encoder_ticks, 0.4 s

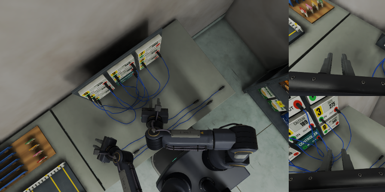R joints -45 33 4 82 -61 85 98, 499 -26 242, 56 -44 -70, -63 -78 -1, 22. L joints -21 12 -19 115 -78 38 90, 509 325 125, 58 41 -70, 57 -82 0, 22. Torso joints 445. Base. Camera 435 59 1260, 11 -6 -99, -60 -80 -2
1531,2423,2091,2977,1356,3015,3163,22,1814,2181,1833,3352,1160,2485,3074,22,445,0,0,2048

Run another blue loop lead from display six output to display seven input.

1541,2366,2041,3126,1397,3060,3350,22,1773,2179,1833,3367,1190,2649,3217,22,445,0,0,2048
